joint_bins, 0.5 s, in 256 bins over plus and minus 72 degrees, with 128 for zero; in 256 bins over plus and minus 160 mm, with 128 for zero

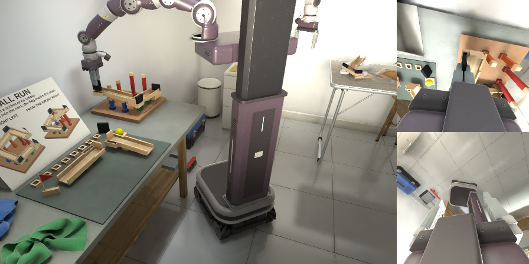R joints 83 12 19 134 -1 15 -14, 88 -434 307, 0 0 -100, -93 -36 0, 94. L joints 65 66 19 43 0 51 -20, 288 678 183, 0 0 -100, 71 -71 0, 7. Torso joints 804. Base. Camera -1123 712 690, 79 -33 -52, -39 -92 0

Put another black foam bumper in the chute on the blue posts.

128 128 128 128 128 128 128 255 128 131 127 126 128 128 128 1 128 128 128 128
